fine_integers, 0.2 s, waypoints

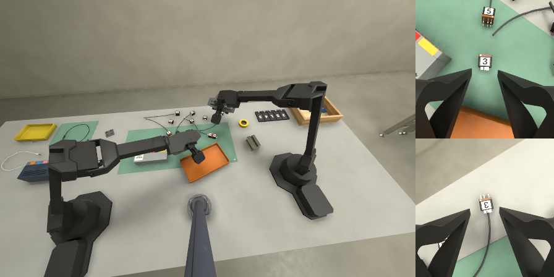R 494 -224 53, 45 -17 -88, -52 -85 -10, 43. L 302 38 48, 42 26 -87, 51 -86 -1, 38. Camera -90 -15 655, 55 -12 -83, -21 -98 0
49423,-22401,5302,28812,-8495,7628,4283,30209,3776,4794,-27969,-7586,-7443,3783

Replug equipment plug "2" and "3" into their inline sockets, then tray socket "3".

50011,-22534,5052,28817,-6386,7656,4283,30215,3770,4811,-27981,-7599,-7443,3784
